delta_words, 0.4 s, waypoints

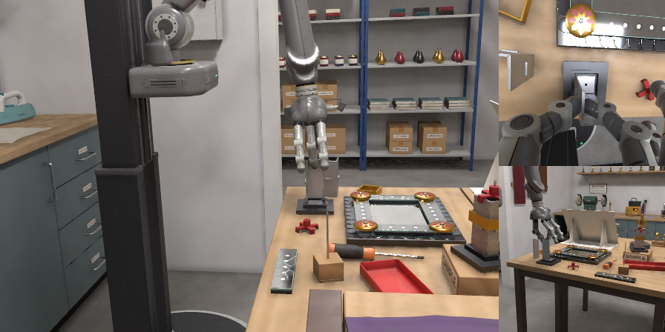R 164 350 1419, 9 99 -14, -16 -12 -98, 0, tips 0 -12 175, 30 95 176, 0 9 178, -30 95 176. Camera 485, -1 25 97, 100 4 0

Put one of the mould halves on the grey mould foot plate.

R right 1 down 13 near 1 tipaway 0t500518491i500500500m500471484r500500500
